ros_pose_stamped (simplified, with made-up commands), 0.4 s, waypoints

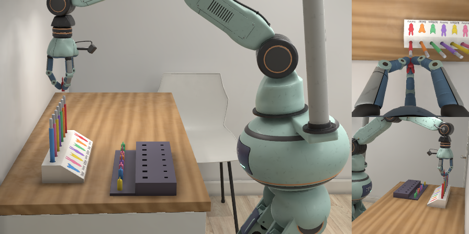R 611 -121 207, 1 0 -100, 49 87 0, 5, tips 0 -9 146, 9 5 145, -10 5 146. Base. Camera 414 1594 558, -9 -96 -26, -100 9 2
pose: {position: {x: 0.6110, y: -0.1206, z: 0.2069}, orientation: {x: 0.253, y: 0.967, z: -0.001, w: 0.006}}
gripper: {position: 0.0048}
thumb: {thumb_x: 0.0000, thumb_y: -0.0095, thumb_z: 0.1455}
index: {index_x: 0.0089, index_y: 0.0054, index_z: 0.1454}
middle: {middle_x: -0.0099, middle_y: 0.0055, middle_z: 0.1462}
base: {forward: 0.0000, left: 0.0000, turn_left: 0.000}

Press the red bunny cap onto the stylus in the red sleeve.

pose: {position: {x: 0.6074, y: -0.1205, z: 0.1993}, orientation: {x: 0.240, y: 0.971, z: -0.001, w: 0.004}}
gripper: {position: 0.0000}
thumb: {thumb_x: 0.0000, thumb_y: 0.0040, thumb_z: 0.1379}
index: {index_x: -0.0078, index_y: -0.0010, index_z: 0.1354}
middle: {middle_x: 0.0093, middle_y: -0.0057, middle_z: 0.1333}
